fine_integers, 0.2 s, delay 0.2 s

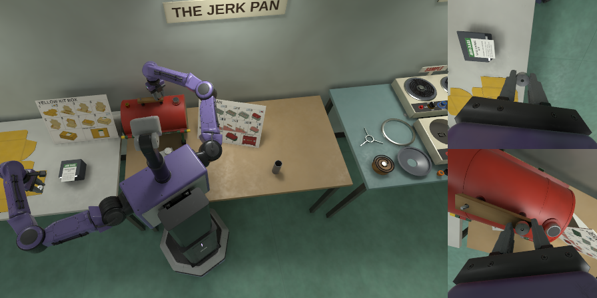R 607 -241 349, 0 0 -100, 7 -100 0, 38. L 455 515 327, 0 0 -100, -82 57 0, 27. Base. Camera -464 53 1591, 40 -28 -88, -58 -81 0
60723,-24096,34859,31364,1132,5,3771,45507,51507,32725,14581,-27803,-5,2678,0,0,0

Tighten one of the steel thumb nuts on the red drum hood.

60726,-24064,34847,31363,1142,1,0,45520,51522,32736,14582,-27802,-1,0,0,0,0
